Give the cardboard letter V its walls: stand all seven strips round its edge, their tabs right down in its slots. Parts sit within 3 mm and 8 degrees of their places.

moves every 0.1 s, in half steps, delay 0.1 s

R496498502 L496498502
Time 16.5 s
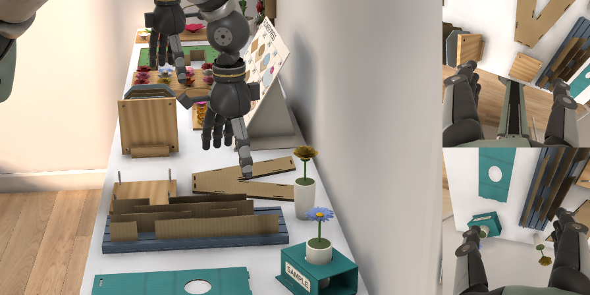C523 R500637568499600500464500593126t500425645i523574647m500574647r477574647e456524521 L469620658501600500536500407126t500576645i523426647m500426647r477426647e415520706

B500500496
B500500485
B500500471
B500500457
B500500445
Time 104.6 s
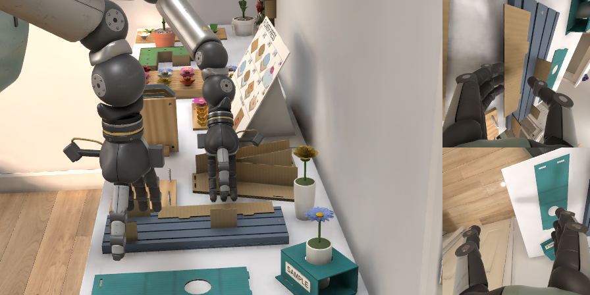C523 R460637503499600500516500599126t500425645i523574647m500574647r477574647e399524484 L497678614503579438504438421042t500530645i523471647m500471646r477471647e456582712

hold
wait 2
L500512500
L501522497
L499524494
L499518492
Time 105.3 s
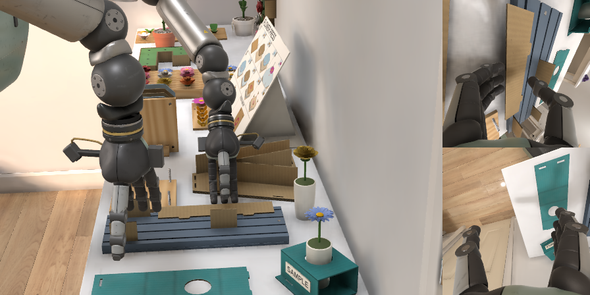C523 R460637503499600500516500599126t500425645i523574647m500574647r477574647e399524484 L498681614503579438504438421042t500530645i523471647m500471646r477471647e457584711

L500510489
L500500485
L498492486502498499500
L498490490
L499486494504500500500
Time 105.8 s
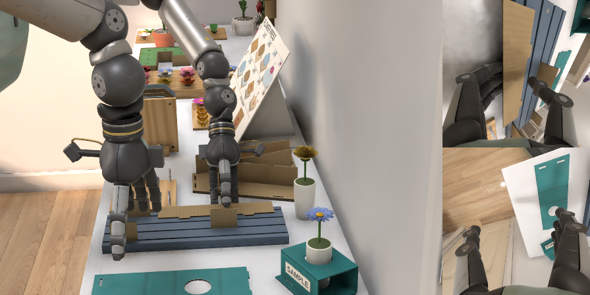C523 R460637502499600500516500599126t500425645i523574647m500574647r477574647e399524484 L498682610504579439505439421042t500530645i523471647m500471646r477471647e458584708

L498484496506500499500
L498482496506500499500
L498484496507500501500
L499484494507500501500
L498486494509500501500
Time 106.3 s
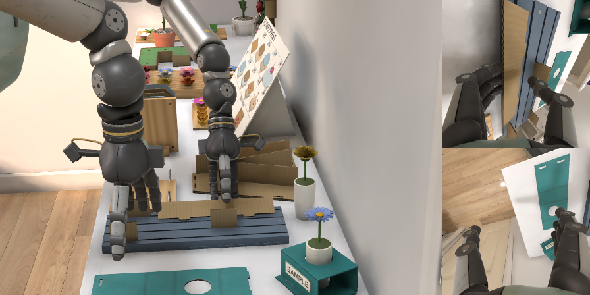C523 R460637502499600500516500599126t500425645i523574647m500574647r477574647e399524484 L498679609503583444505444418042t500530645i523471647m500471646r477471647e460581706

L499484494508500499500
L499486492506500499500
L499488492507500501500
L499488492507500501500
L500490496
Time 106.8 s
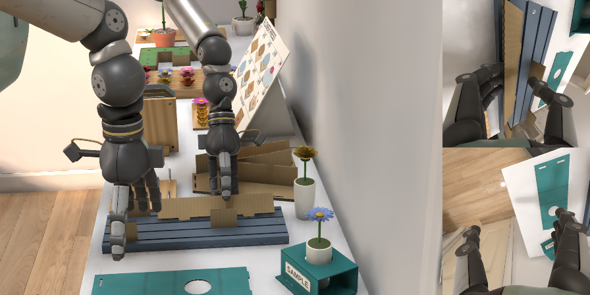C523 R460637502499600500516500599126t500425645i523574647m500574647r477574647e399524484 L498675607503586450505450414042t500530645i523471647m500471646r477471647e463577702

hold
hold
hold
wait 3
L498498501502500499500t500497500i500503500m500503500r500503500
L497498499504500500500t500493500i500507500m500507500r500507500
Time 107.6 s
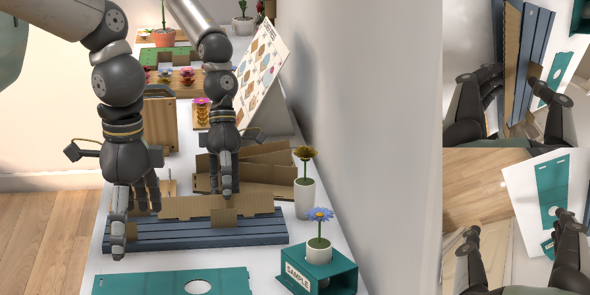C523 R460637502499600500516500599126t500425645i523574647m500574647r477574647e399524484 L498675606503587451505451413042t500530645i523471647m500471646r477471647e463577701

L497498499504500500500t500490500i500510500m500510500r500510500
L498498501504500500500t500488500i500512500m500511500r500512500
L498498501506500499500t500498500i500501500m500501500r500501500
Lt500491497i500505499m500504499r500505499
L498498501504500500500t500498500i500502500m500502500r500502500
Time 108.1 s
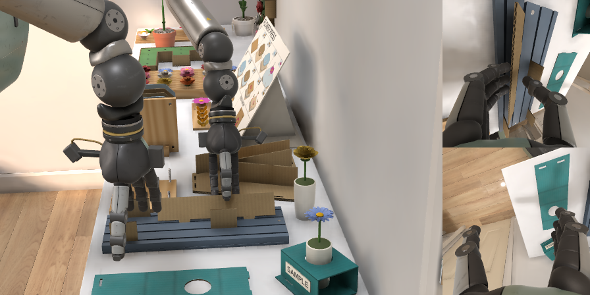C523 R460637502499600500516500599126t500425645i523574647m500574647r477574647e399524484 L498675606503589455505455411022t500520645i523481647m500480646r477481647e464576698

L498498501504500500500t500496500i500505500m500504500r500505500
L498498501506500499500t500499501m500504500
L496500502506500499500t500495498i500503499m500503499r500503499
L497498499504500500500t500500501i500501500m500500501r500501500
L498498501504500500500t500498500i500501500m500501500r500501500
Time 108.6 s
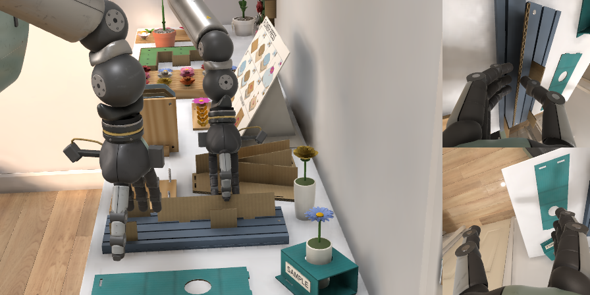C523 R460637502499600500516500599126t500425645i523574647m500574647r477574647e399524484 L498675606503591459505459409012t500515644i523486646m500485646r477486646e465575696

L498498501504500500500t500494498i500504499m500503499r500504499
L498498501504500500500t500501500i500500501m500501500r500500501
Lt500502501
Li500498501r500498501
Li500499500r500499500
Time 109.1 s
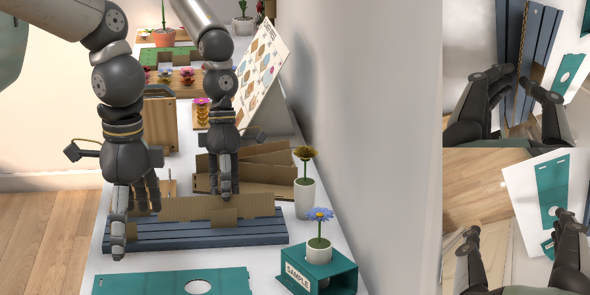C523 R460637502499600500516500599126t500425645i523574647m500574647r477574647e399524484 L498675606502593462506462408011t500514644i523487647m500486646r477487647e466574694

hold
Lt500498500i500503499m500501500r500503499
Lt500495500i500506500m500505500r500506500
Lt500495500
Lt500495500i500505500m500505500r500505500
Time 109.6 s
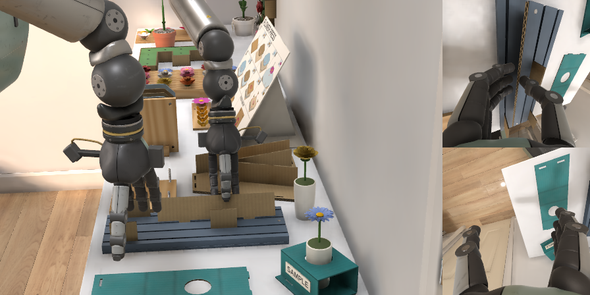C523 R460637502499600500516500599126t500425645i523574647m500574647r477574647e399524484 L498675606502593462506462408007t500513645i523490647m500489647r477490647e466574694

Lt500499500i500506500m500505500r500506500
Lt500501500m500505500
Lt500499500i500501500m500502500r500501500
Lt500489496i500503498m500503498r500503498
Lt500481491i500507496m500506496r500507496
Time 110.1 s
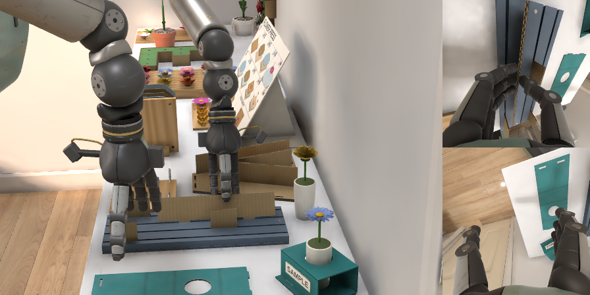C523 R460637502499600500516500599126t500425645i523574647m500574647r477574647e399524484 L498675606502593462506462408001t500512645i523494647m500493646r477494647e466574694

Lt500477487i500510494m500509495r500511494
L499496503t500479488i500511494m500510495
L499482503i500511495r500512495
Re506500504 L498468501502500499500t500480489e502476495
L498468501507500501500
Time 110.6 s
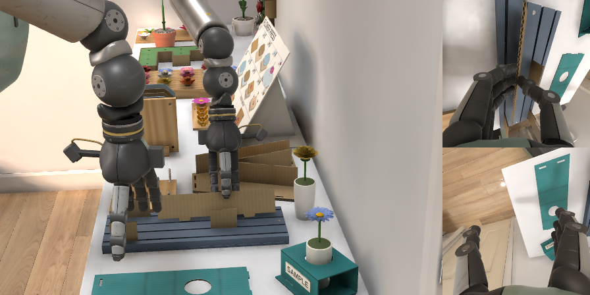C523 R460637502499600500516500599126t500425645i523574647m500574647r477574647e399524484 L498671606502593463505463407000t500509644i523494646m500494646r477494647e466571694

L497472499513500501500
L499474498518500501500
L499476498522500501500
L498478501522500501500
L497478499522500501500
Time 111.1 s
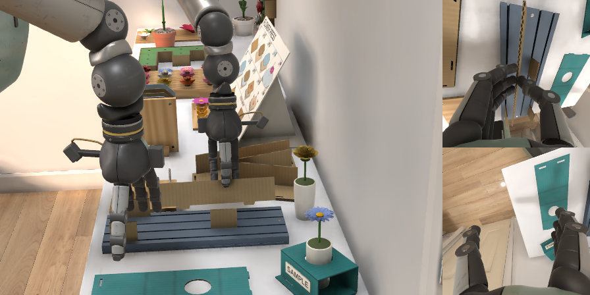C523 R460637502499600500516500599126t500425645i523574647m500574647r477574647e399523484 L498665606501598479506479402000t500509644i523494646m500494646r477494647e469564684

L499478498522500501500
L500478500522500501500
L498478501522500501500
L497480499522500500500
L497478499522500500500
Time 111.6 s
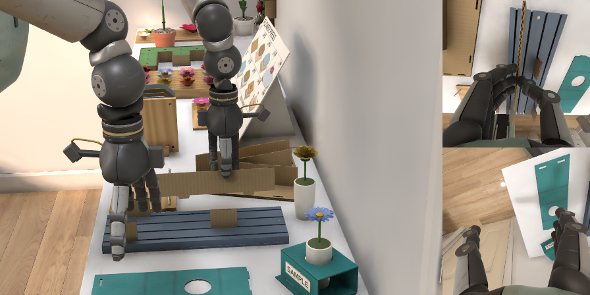C523 R460637502499600500516500599126t500425645i523574647m500574647r477574647e399523484 L498660605500600499506499400000t500509644i523494646m500494646r477494647e470557668

L500478500520500502500
L498482501518500501500e495484441
L498486501513500501500e493482453
L499492503509500501500t500480490i500512495m500510496r500513494
hold
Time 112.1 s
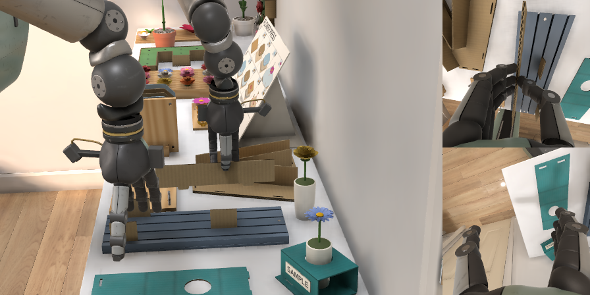C523 R460637502499600500516500599126t500425645i523574647m500574647r477574647e399523484 L498656605499599514506514401000t500509644i523494646m500494646r477494647e469553656

hold
hold
hold
L507498517500504500500
L517498536500510500500
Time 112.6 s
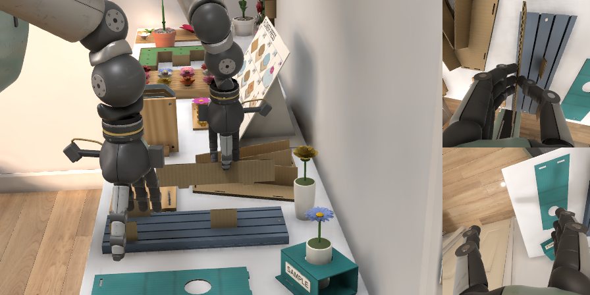C523 R460637502499600500516500599126t500425645i523574647m500574647r477574647e399523484 L499656607499599514505514401000t500510645i523494646m500494646r477494647e469553656

L530498555497516499500
L539500571497520499500
L547500580500522500500
L549500586500524500500
L547502580500524500500
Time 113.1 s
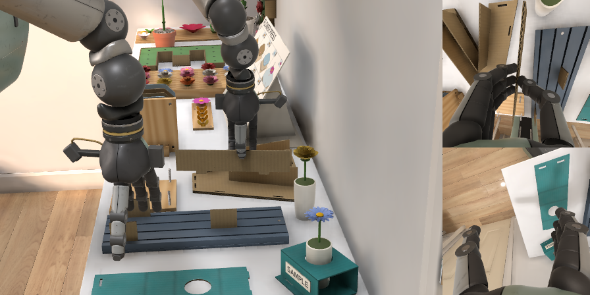C523 R460637502499600500516500599126t500425645i523574647m500574647r477574647e399523484 L510656625502599514486514402000t500510645i523494646m500494646r477494647e469551668

L541508572500522500500
L527526549499516498500e504526524
L512546528e508540508
L504556514e508544494
L500556504e508546488
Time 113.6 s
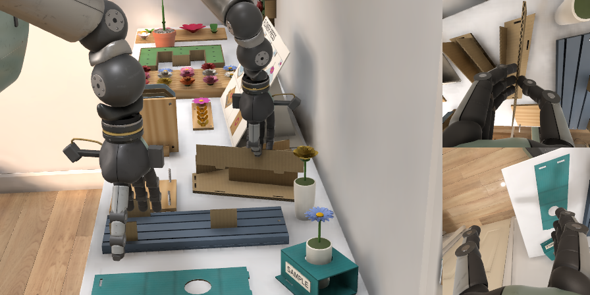C523 R460637502499600500516500599126t500425645i523574647m500574647r477574647e399523484 L518665637504599513475514404000t500510645i523494646m500494646r477494647e469557674

L498548501500500500500e507548491
L497536499e505542496
L496520502e502530495
hold
hold
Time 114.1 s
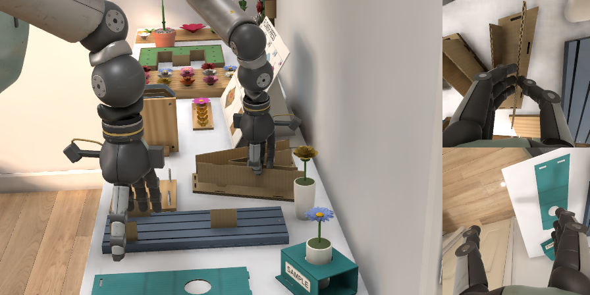C523 R460637502499600500516500599126t500425645i523574647m500574647r477574647e399524484 L517674637504599514475514404000t500510645i523494646m500494646r477494647e470565674

hold
hold
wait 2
L497500497
L494500492
L493500490
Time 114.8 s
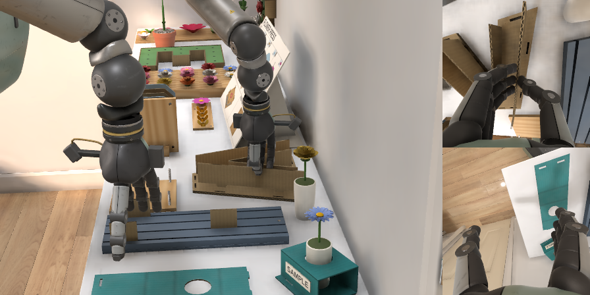C523 R460637502499600500516500599126t500425645i523574647m500574647r477574647e399524484 L517674635504599513475514404000t500510645i523494646m500494646r477494647e470565673

L496500491
L497502493
L497502497
L497504499
L498504501
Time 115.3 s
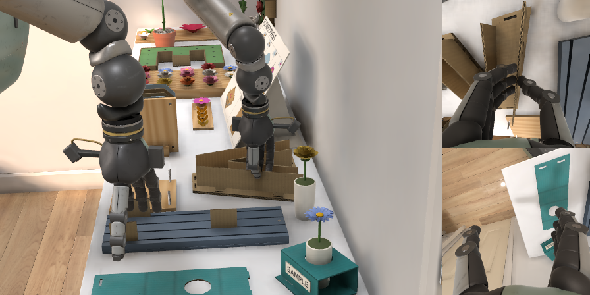C523 R460637502499600500516500599126t500425645i523574647m500574647r477574647e399524484 L517675633504599513475514404000t500510645i523494646m500494646r477494647e470566671

L496506502
L496508502
L496510502
L499510503
hold
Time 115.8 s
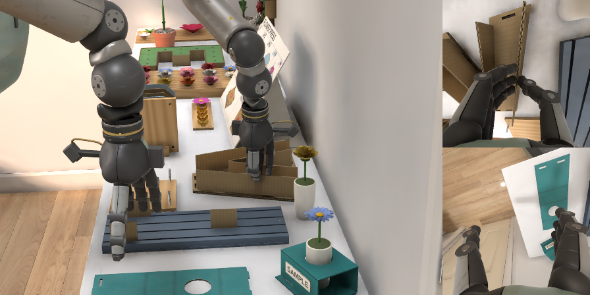C523 R460637502499600500516500599126t500425645i523574647m500574647r477574647e399524484 L517677633504599513475514404000t500509644i523494646m500494646r477494647e471568671

hold
hold
Li500512494m500509496r500513493
Lt500490495i500506497m500504498r500507497
Lt500499500i500500501m500501500r500500501
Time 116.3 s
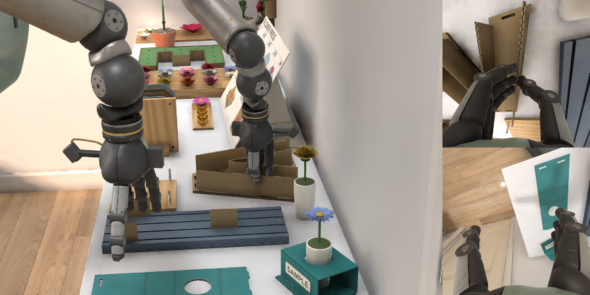C523 R460637502499600500516500599126t500425645i523574647m500574647r477574647e399524484 L517677633504599513475514404000t500510645i523494646m500494646r477494646e471568671

Lt500501500i500499500m500499500r500499500
hold
Lt500501499i500499499m500499499r500499499
Lt500501500m500499500
Lt500505500i500495500m500495500r500495500
Lt500506500i500494500m500494500r500493500
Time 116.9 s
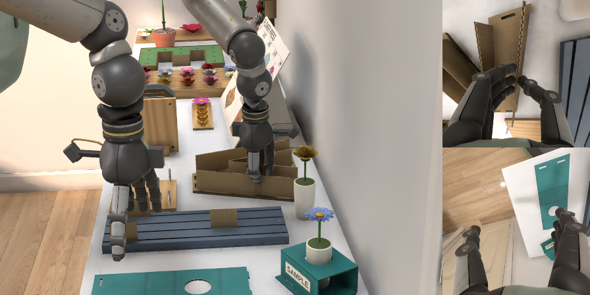C523 R460637502499600500516500599126t500425645i523574647m500574647r477574647e399524484 L517678633504599513475514404003t500512645i523492646m500491646r477492647e471568671

Lt500505500m500495500r500495500
Lt500501500m500497501r500497500
hold
L498496501
L498486501
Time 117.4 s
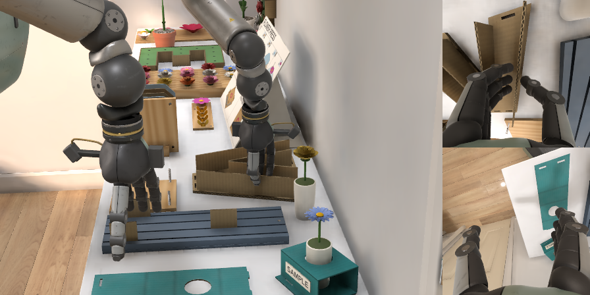C523 R460637502499600500516500599126t500425645i523574647m500574647r477574647e399524484 L517678633504599513475514404013t500516645i523486646m500485647r477486647e471568671

L496466502
L488456498
L473454492500498500500
L450466484500494500500
L427486470500490500500
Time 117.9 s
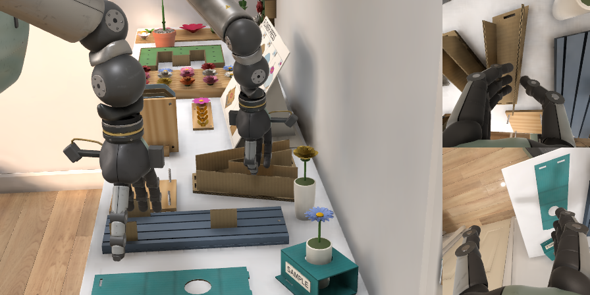C523 R460637502499600500516500599126t500425645i523574647m500574647r477574647e399524484 L513668632504599513476514404013t500516645i523486646m500485647r477486647e470561674

L409500465501488502500
L404502463500488500500
L404502463500488500500e502500488
L401502462500488500500e502488473
L401500462501488502500e501488462
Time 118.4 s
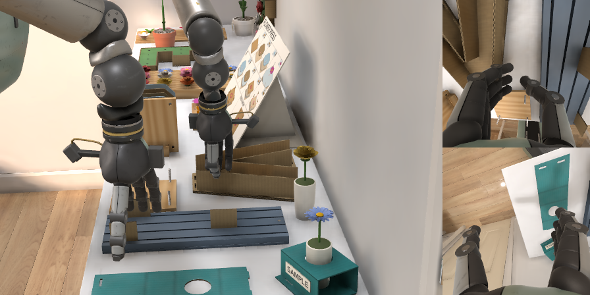C523 R460637502499600500516500599126t500425645i523574647m500574647r477574647e399523484 L488668621503599514487514402013t500516645i523486646m500485647r477486647e470560673

L401502462501486502500e502502464
L403502461500486500500e501498456
L403502461498488501500e499490451
L406500464498488501500e497498447
L412502468500488500500
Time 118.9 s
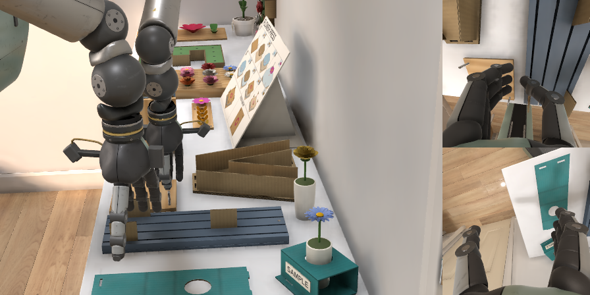C523 R460637502499600500516500599126t500425645i523574647m500574647r477574647e399523484 L461669610501599514499514401013t500516645i523486646m500485647r477486647e470559661

L430500473500490500500
L448500481
L469500489501496502500
L486500497
L496498502498500501500
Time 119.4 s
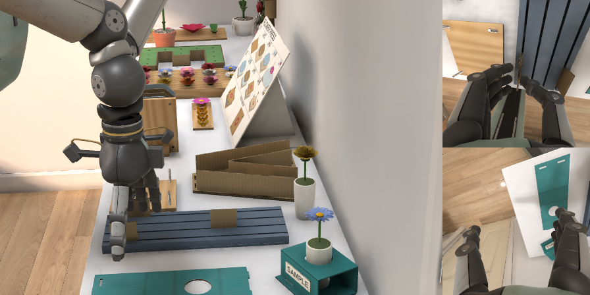C523 R460637502499600500516500599126t500425645i523574647m500574647r477574647e399523484 L447669604499599514505514401013t500516645i523486646m500485647r477486647e469561653

L499498503
hold
hold
hold
hold
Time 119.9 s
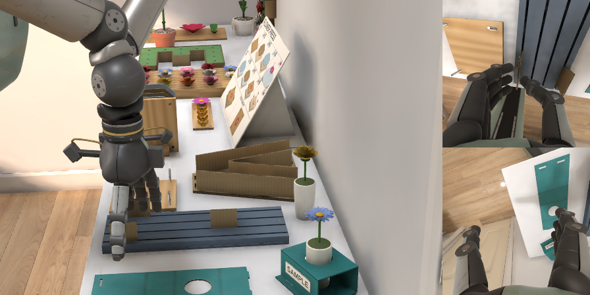C523 R460637502499600500516500599126t500425645i523574647m500574647r477574647e399523484 L447669604499599514505514401013t500516645i523486646m500485647r477486647e470561654

hold
hold
hold
hold
hold
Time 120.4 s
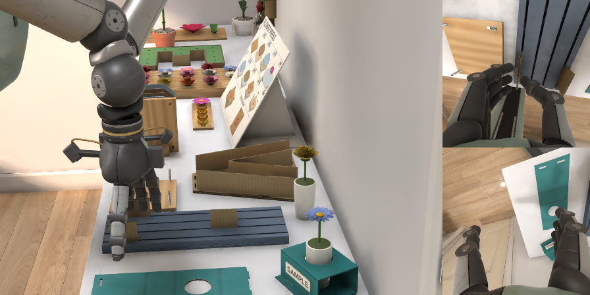C523 R460637502499600500516500599126t500425645i523574647m500574647r477574647e399523484 L447669604499599514505514401013t500516645i523486646m500485647r477486647e470561654

hold
L499502503
L498514501499500498500
L498526501
L498528501499500498500
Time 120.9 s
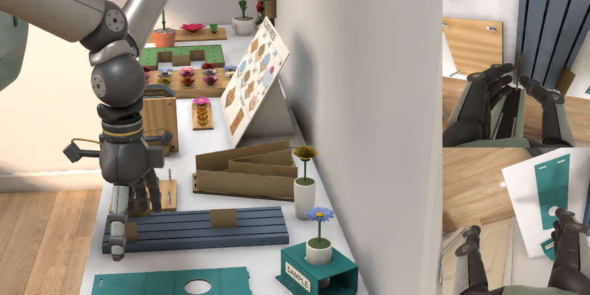C523 R460637502499600500516500599126t500425645i523574647m500574647r477574647e399523484 L447671604500599513505513401013t500516645i523486646m500485647r477486647e470563653

L498524501
L499514503
hold
hold
hold
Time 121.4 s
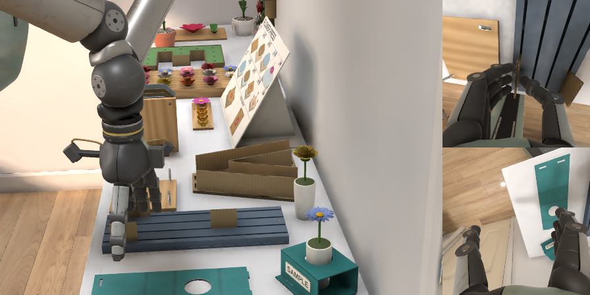C523 R460637502499600500516500599126t500425645i523574647m500574647r477574647e399523484 L447676604500599513505513401013t500516645i523486646m500485647r477486647e470566652

Lt500498500i500502500m500503500r500503500
Lt500496500i500505500m500505500r500505500
Lt500496500m500506500r500505500
Lt500496500i500505500m500506500r500505500
Lt500496500i500505500m500506500r500505500
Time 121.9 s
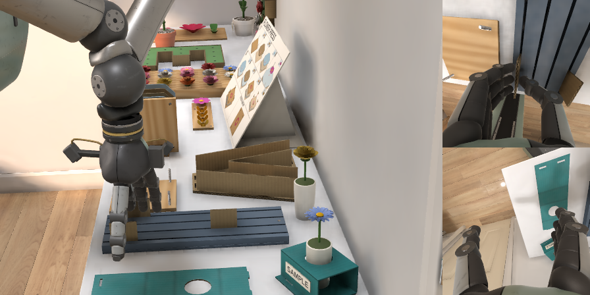C523 R460637502499600500516500599126t500425645i523574647m500574647r477574647e399523484 L447676604500599513505513401005t500513645i523490647m500490647r477490647e470566652

Lt500496500i500505500m500505500r500505500
L498492501t500498499i500501499m500502499r500501499
L498474501t500490495i500504498m500505497r500504497
L499452503t500482491i500508496m500509495r500508496e496458506
L499436503t500479488i500510495m500511494r500510495e492430501
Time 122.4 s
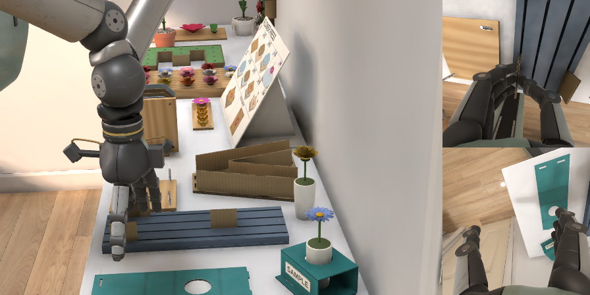C523 R460637502499600500516500599126t500425645i523574647m500574647r477574647e399524484 L447672604500599513505513401000t500510644i523493646m500493647r477493646e469561653

L497432503t500481489e489426505
L498446510t500481490m500512495r500511496
L497468514i500510496
hold
L500496504
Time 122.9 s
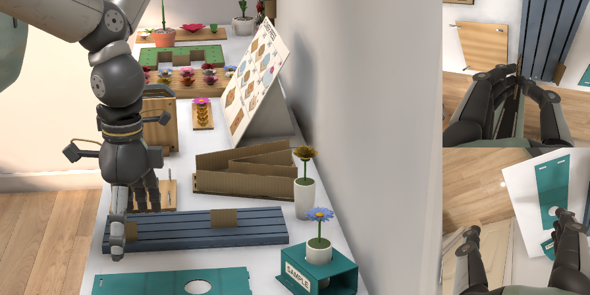C523 R460637502499600500516500599126t500425645i523574647m500574647r477574647e399524484 L447659606500599513505513401000t500509644i523493646m500494647r477494646e468549656

hold
hold
L501500508500492500500
L508500518500484500500
L514500529500476500500
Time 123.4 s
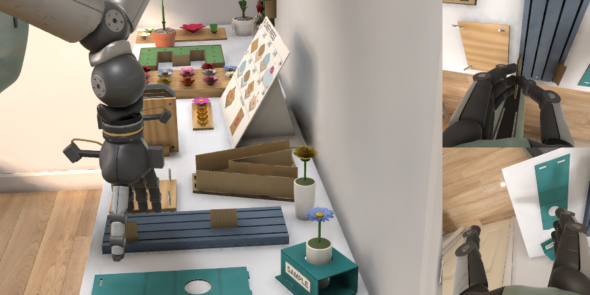C523 R460637502499600500516500599126t500425645i523574647m500574647r477574647e399524484 L448659607500599513509513401000t500509644i523493646m500494647r477494646e468550658

L519498535500470500500
L521498539501466502500
L522500541501464502500
L522500541500462500500
L523498540500462500500
